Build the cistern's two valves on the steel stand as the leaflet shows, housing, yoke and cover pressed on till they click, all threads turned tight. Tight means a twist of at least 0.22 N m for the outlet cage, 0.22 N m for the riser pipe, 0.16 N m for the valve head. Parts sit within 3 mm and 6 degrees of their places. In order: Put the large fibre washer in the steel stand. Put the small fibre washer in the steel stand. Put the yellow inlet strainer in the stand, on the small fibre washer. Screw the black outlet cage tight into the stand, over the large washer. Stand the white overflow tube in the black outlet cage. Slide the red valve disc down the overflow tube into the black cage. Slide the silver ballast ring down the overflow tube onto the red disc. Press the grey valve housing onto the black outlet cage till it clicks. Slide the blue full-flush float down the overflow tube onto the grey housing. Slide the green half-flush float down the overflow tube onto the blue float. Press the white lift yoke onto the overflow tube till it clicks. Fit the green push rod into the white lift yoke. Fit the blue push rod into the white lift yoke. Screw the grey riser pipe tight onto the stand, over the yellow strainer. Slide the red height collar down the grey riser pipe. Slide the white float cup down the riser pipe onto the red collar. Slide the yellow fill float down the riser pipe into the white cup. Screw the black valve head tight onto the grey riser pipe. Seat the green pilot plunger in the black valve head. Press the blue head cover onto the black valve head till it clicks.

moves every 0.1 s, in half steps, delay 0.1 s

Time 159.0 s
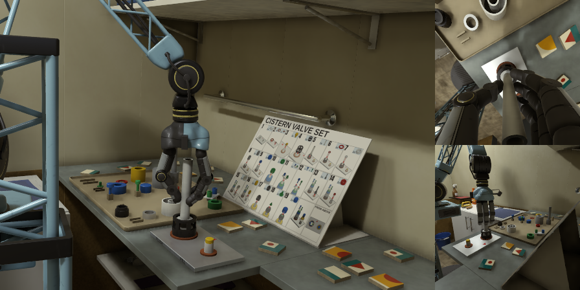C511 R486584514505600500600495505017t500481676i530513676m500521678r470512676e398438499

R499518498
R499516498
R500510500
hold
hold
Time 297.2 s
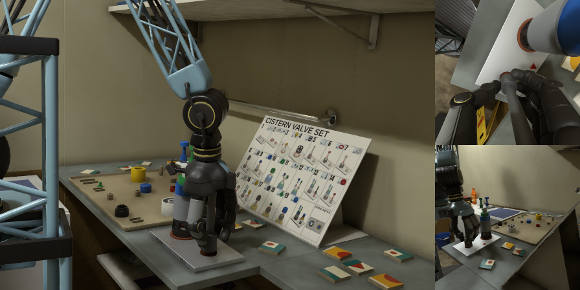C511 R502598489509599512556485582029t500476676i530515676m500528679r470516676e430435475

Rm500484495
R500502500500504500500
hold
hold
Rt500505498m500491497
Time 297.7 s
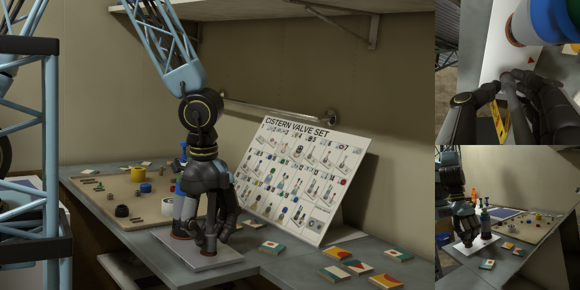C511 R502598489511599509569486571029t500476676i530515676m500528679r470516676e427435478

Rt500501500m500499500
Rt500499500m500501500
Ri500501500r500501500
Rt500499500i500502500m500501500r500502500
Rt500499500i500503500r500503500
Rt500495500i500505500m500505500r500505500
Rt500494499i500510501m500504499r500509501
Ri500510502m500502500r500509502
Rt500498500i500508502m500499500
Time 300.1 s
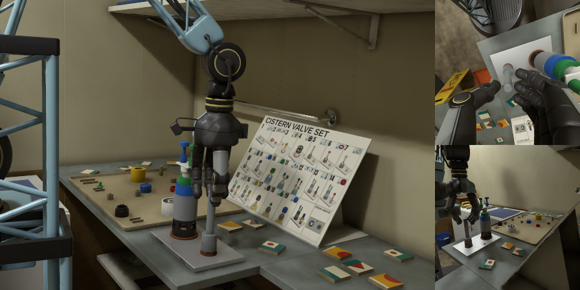C511 R503574490500600500471500596027t500474676i530524678m500524678r470524678e418430467

R502500499500410500500
R501500502500410500500
R500500500501410502500
R503500501501410502500
R503500501502410499500
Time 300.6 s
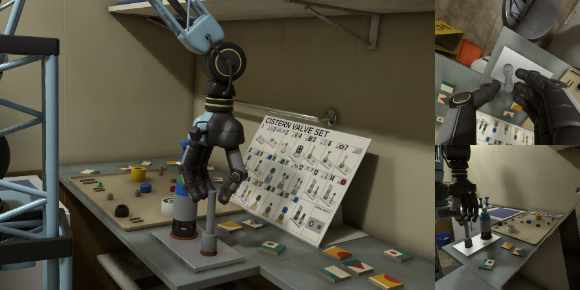C511 R503574490500600500411500546027t500474676i530524679m500524678r470524678e420429464

R503500501502422499500t500503500i500497500m500498500r500497500
R500498500500454500500t500506500i500494500m500494500r500494500
Rm500491500
R500500500500498500500t500505500i500494500m500501500r500494500
Rt500505500i500494500m500501500r500494500
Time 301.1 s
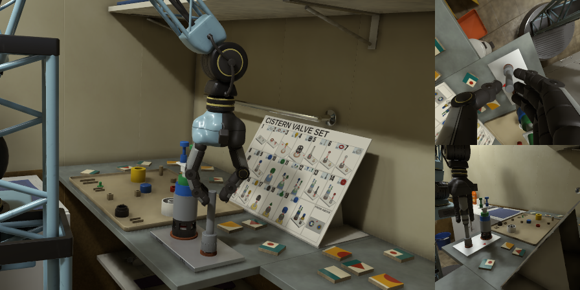C511 R503574490500600500400500495021t500478676i530520679m500522679r470520678e421429462

Rt500501499i500499499m500497499r500499499
Rt500505498i500498499m500493499r500498499
Rt500511495i500495497m500489497r500495497
Rt500518492i500491496m500486495r500491496
hold
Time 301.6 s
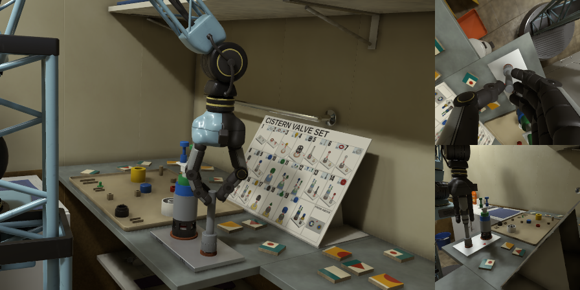C511 R503574490500600500400500495014t500483675i530515677m500521679r470515677e421429462

R500500500500510500500t500516493i500494498m500485495r500494498
R500500500500542500500m500483495
R499500498500572500500
R497500499499588498500i500499500
R497500499499590498500i500499500m500482494r500499500
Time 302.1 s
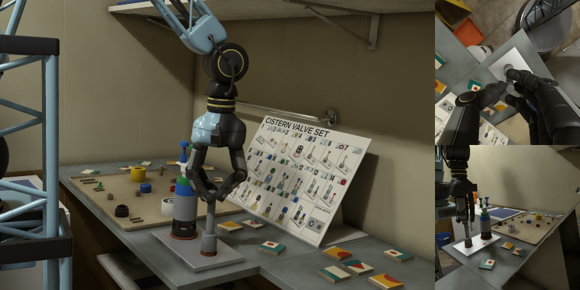C511 R504574490499600500401499513012t500487674i530506674m500522679r470506674e421430463

R497500499499590498500
R498500501500590500500
R498500501500592500500
R498500501500592500500
R499500503499590498500
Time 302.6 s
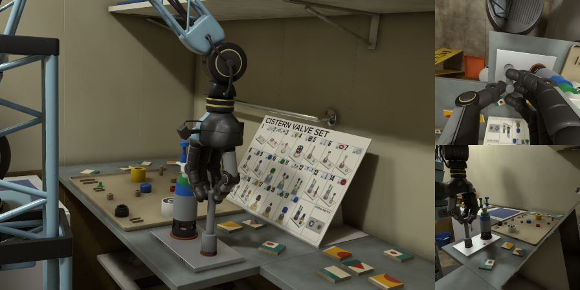C511 R503574489500600500446499584012t500486674i530505674m500522679r470505674e419430465

R499500503499590498500t500514494
R499500503499592498500
R500500504500594500500
R500500504500594500500t500513494m500483495r500501501
R502500504500594500500i500501501m500484495
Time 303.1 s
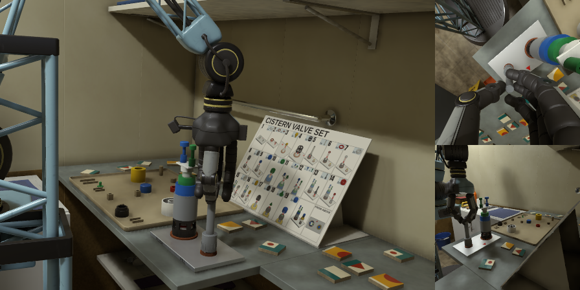C511 R502574489500600500524500597012t500486674i530505674m500521679r470505674e417430468

R502500504498594501500t500513494
R502500504498594501500t500513495
R502500504499594498500t500512495m500485495r500501500e489506531
R502500504499596498500i500501500m500486495
R502500504499596498500t500511496m500487496r500502501
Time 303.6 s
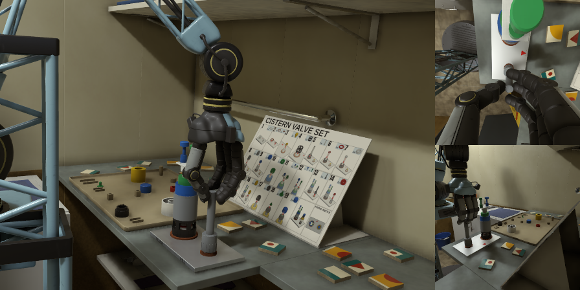C511 R502574490500600500588500548012t500485675i530506675m500521679r470506675e415431473

R503500503500598500500
R503500503500598500500i500501501
R505502502500600500500
R505502502499600498500t500510496i500501501
R505500502499602498500t500509496i500501500m500488496r500501500
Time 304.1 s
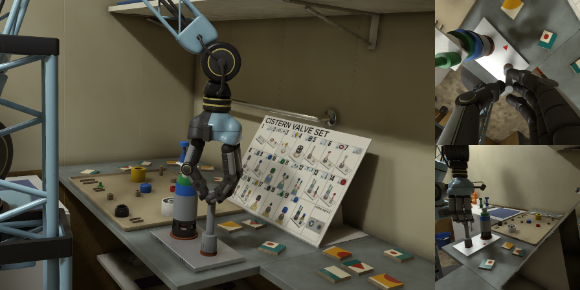C511 R502574491500600500596500473013t500485675i530507675m500520679r470508676e412433482

R505502502500604500500i500501500m500489496
R504502500500608500500t500508496
R504500500500610500500e482538581
R504500500498612501500t500510496m500488496
R504500500498612501500t500512496i500499500m500487496r500499500
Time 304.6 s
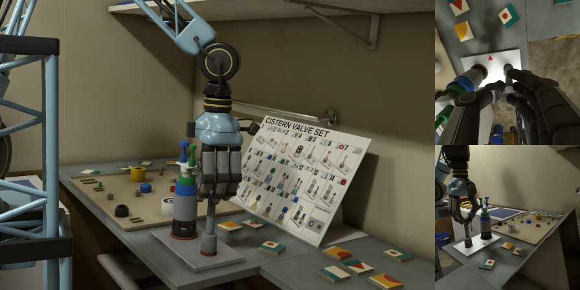C511 R502574491500600500528500404013t500484675i530508676m500520679r470509676e408439497

R506500498499612498500t500513494i500498499m500486495r500498499
R504500498499610498500m500485495
R503500497500602500500t500512495r500499500
R503500497500566500500t500511496m500485495
Rt500510496
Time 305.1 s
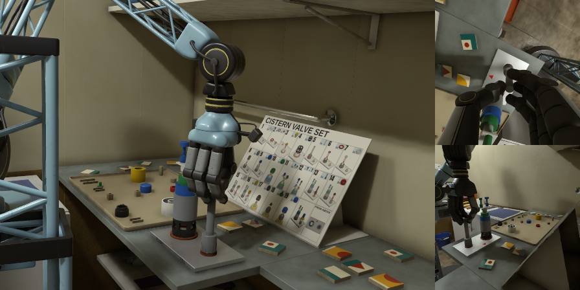C511 R503574491500600500437500423012t500485675i530507675m500521679r470507675e404452519

R499500498500504500500
Rt500509496i500501501m500486495r500501500
Rt500508497
Rt500504498m500493498
Rt500501500i500499499m500499500r500499500
Rt500499500i500500499m500501500r500499500
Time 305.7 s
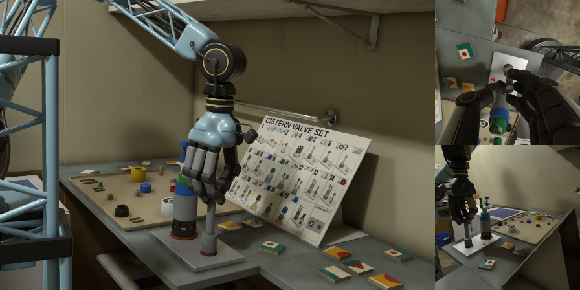C511 R503574491500600500428500431014t500484675i530507675m500522680r470508675e404454521

Rr500501500
Rt500499500i500502500m500501500r500502500
Ri500502500r500503500
Rt500495500i500506501m500505500r500506501
Rt500493500i500510502m500504499r500510502
Rt500493500i500510502m500501499r500510502
Rt500496500i500508502m500498499
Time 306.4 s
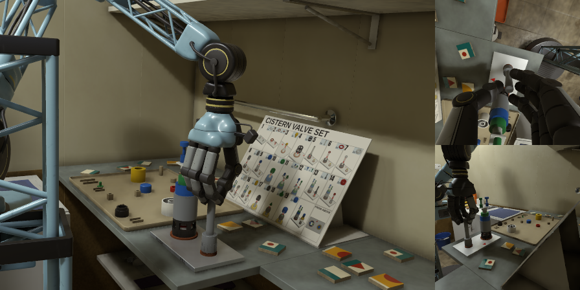C511 R503574491500600500428500431024t500479676i530515676m500526679r470515677e404454521

Rm500497499r500504501
Ri500503501m500496499
R500500500500478500500t500498501i500504501m500500499r500504501
R499500498500438500500t500498500m500501500
R498500496500404500500r500503500
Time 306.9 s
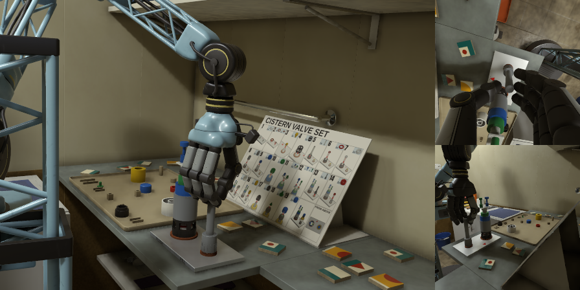C511 R503574491500600500431500427024t500476676i530521678m500523678r470521678e404453520

R498498496500390500500
R497498499500388500500i500501500
R498498501500388500500
R499500498500388500500
R500500500501390502500
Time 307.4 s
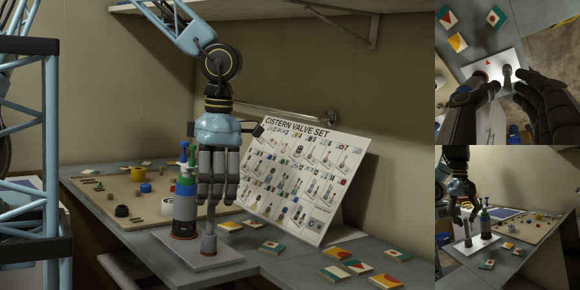C511 R503574490500600500526500404027t500474676i530524678m500524678r470524678e408440500

R500500500501394502500
R500498500500396500500
R499498498500398500500
R500500500500400500500
R500500500501402502500
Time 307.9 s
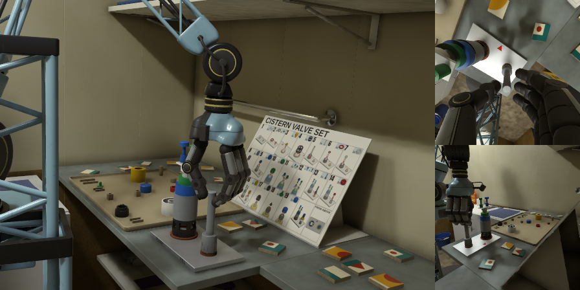C511 R503574490500600499593500464027t500474676i530524678m500524678r470524678e412433483

R498500501501402502500
R499498498502404499500
R500500500502404499500
R500500500500406500500
R500500500499406503500
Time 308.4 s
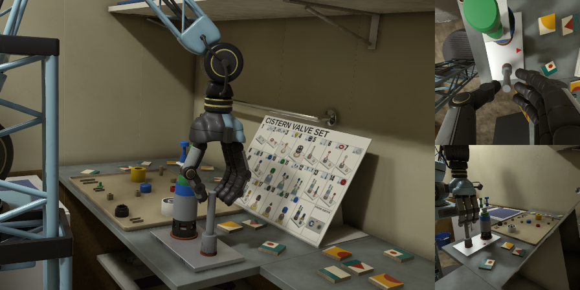C511 R503574490501600500592499539027t500474676i530524678m500524678r470524678e415431474

R500500500501406502500
R499500498500406500500
R499500498500408500500
R500500500500408500500
R502500499501408502500
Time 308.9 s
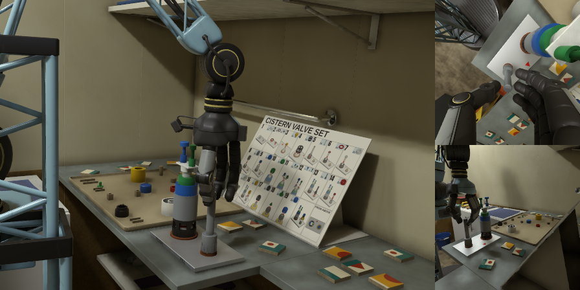C511 R503574490500600500533500594027t500474676i530524678m500524678r470524678e417430469

R500500500500408500500
R500500500500408500500
R500500500500410500500
R502498499501410502500
R502498499500410500500
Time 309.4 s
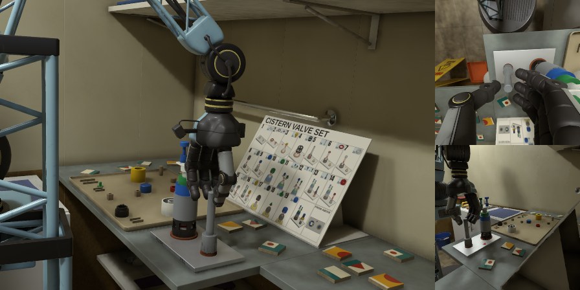C511 R503574490500600500454500589027t500474676i530524678m500524678r470524678e419430465

R502500499500410500500
R503500501500412500500t500501500i500499500m500499500r500499500
R503500501501412502500t500502500i500498500
R503500501501410502500t500501500i500499500
R500500500502422499500t500503500i500496500m500496500r500497500
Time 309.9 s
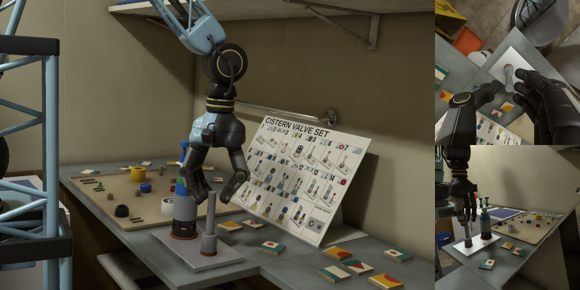C511 R503574490499600500403500522025t500475676i530523678m500523678r470523678e421430463

R501500502502456499500t500504500i500495500m500493500r500493500
R500500500500486500500t500504500i500495500m500499500r500495500
Rt500504500i500494500m500501500r500495500
Rt500504500i500495500r500495500
R500500500t500504500
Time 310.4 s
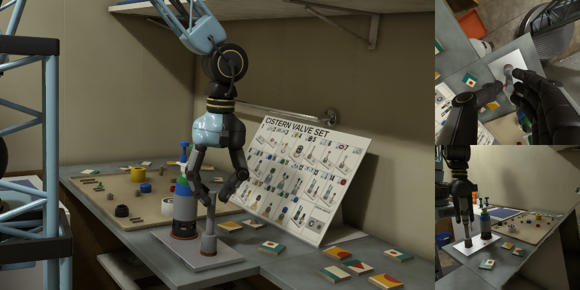C511 R504574490500600500400500494020t500480676i530517678m500523679r470517678e421430462

Rt500501500i500499499m500498499r500500499
Rt500505498i500497498m500495498r500499499
Rt500511495i500494497m500491497r500495498
Rt500518492i500491497m500488496r500491497
Ri500492497m500488496
Ri500494498m500486496r500494498
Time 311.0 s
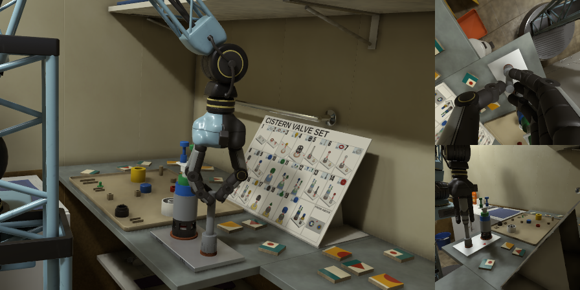C511 R504575490500600500400500495013t500486674i530509676m500522678r470510676e421430462

R497498499500514500500i500496499m500485496
R497498499500546500500t500514494
R497498499499574498500m500484495r500498500
R497498499499588498500r500499500
R497500499500592500500t500513494m500485495
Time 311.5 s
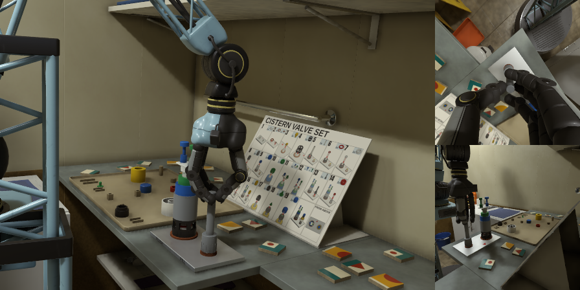C511 R504575490500600500402500522012t500487674i530503674m500522678r470505674e421430463

R497500499500592500500t500512495i500501501m500486496r500501501
R498498501500592500500t500510496i500502501r500502501
R496498502499590498500t500509496m500487496
R496500502499590498500t500508497i500502501m500488497r500502501
R497500503499592498500t500507497i500502501m500489497r500502501
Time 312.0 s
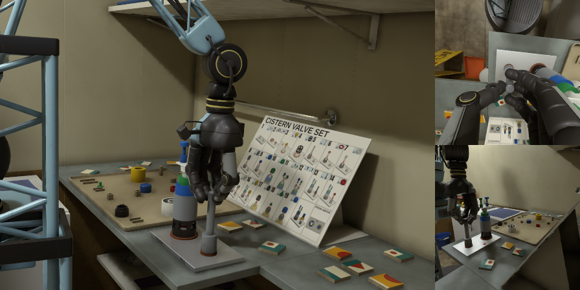C511 R503574489500600500447500585013t500486675i530504675m500522679r470505675e419430465

R499500503500592500500i500502501r500502501
R499500503500594500500t500507497i500502501m500490497
R499500503500594500500r500502501e492502523
R497500503500594500500t500507497m500492497
R497500503500594500500r500501500
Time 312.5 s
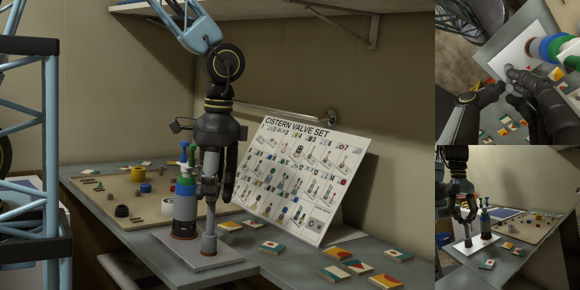C511 R503574489500600500525500597013t500485675i530506676m500521679r470507676e418430468

R499500503500596500500
R500500504499596498500
R500500504499596498500t500509497m500492498
R500500504500596500500t500510496r500499500
R500500506500598500500t500511496i500499500m500491498
